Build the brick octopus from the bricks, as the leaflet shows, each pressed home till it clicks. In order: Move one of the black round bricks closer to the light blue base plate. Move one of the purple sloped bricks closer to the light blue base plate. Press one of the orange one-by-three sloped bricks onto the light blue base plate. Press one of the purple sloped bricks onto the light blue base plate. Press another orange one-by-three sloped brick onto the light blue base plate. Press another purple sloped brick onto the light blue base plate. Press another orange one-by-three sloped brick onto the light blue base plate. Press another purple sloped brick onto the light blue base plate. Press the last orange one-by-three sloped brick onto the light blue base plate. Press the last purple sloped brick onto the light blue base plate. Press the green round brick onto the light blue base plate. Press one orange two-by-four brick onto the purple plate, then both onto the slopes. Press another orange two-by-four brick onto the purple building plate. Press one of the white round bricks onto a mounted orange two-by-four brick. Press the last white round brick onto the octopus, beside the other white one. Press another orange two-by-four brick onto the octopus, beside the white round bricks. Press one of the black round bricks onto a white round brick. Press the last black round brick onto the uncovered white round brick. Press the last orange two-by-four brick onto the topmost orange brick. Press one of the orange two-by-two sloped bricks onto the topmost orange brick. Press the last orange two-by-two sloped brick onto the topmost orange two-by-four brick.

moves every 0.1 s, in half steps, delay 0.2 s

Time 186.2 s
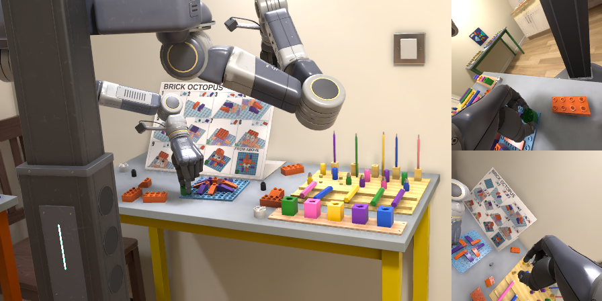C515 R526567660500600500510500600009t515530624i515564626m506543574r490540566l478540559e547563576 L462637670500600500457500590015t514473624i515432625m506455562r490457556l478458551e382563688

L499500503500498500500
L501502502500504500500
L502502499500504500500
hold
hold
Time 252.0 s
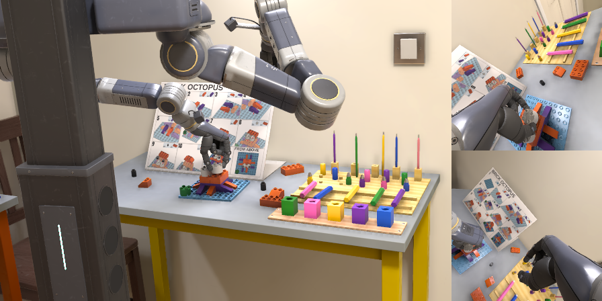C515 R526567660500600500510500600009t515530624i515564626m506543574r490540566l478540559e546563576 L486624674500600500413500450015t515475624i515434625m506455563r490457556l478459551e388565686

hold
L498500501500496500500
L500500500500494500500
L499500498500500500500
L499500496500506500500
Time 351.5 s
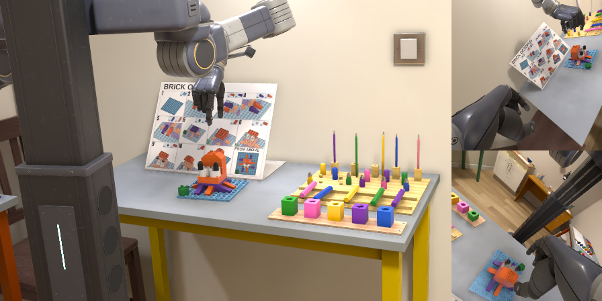C515 R487592681500600500464500407041t515508624i515585626m506543574r490540566l478539560e529522645 L372567703500600500423500436012t515472624i516433626m506457574r490460566l479461559e312564641

done
